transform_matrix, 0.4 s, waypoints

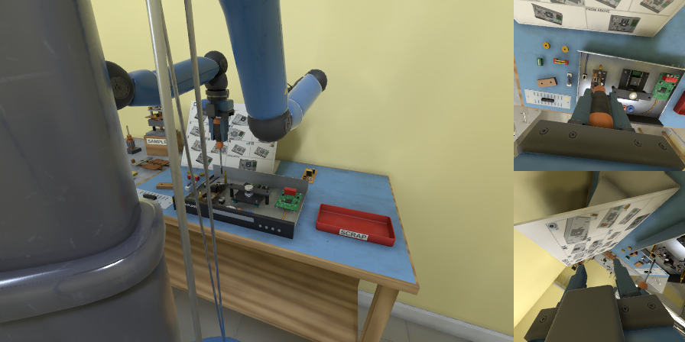R 516 -402 242, 59 54 -60, -75 8 -66, 50. L 437 -214 200, 0 0 -100, -60 -80 0, 30. Base. Camera -338 -132 436, 87 -24 -43, -26 -96 1
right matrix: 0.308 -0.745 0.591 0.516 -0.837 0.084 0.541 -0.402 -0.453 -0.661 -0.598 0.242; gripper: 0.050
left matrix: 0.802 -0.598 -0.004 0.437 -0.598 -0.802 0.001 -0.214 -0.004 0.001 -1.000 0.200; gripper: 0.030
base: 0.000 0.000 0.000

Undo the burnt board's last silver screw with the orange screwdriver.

right matrix: 0.308 -0.746 0.591 0.517 -0.837 0.084 0.541 -0.402 -0.453 -0.661 -0.598 0.242
left matrix: 0.802 -0.597 -0.003 0.438 -0.597 -0.802 0.000 -0.214 -0.002 0.002 -1.000 0.169; gripper: 0.000
